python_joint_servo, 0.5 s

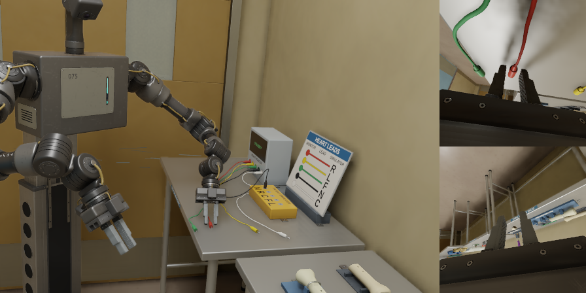R joints 53 38 -42 90 -66 -39 92, 682 -280 173, 62 18 -76, -28 96 0, 24. L joints 31 49 -52 102 -43 -24 62, 527 245 17, 44 -43 -79, 70 71 0, 24. Torso joints 846. Base. Camera 1401 -898 688, -58 77 -26, 78 62 9
right.servo_j([0.926, 0.671, -0.733, 1.578, -1.154, -0.689, 1.607])
right.gripper.move(0.024)
left.servo_j([0.545, 0.848, -0.900, 1.772, -0.755, -0.423, 1.078])
left.gripper.move(0.024)
torso.move(0.846)
base.move(0.000, 0.000, 0.000)

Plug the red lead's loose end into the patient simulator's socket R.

right.servo_j([0.927, 0.669, -0.733, 1.573, -1.153, -0.688, 1.604])
left.servo_j([0.545, 0.835, -0.903, 1.753, -0.749, -0.426, 1.067])
left.gripper.move(0.000)
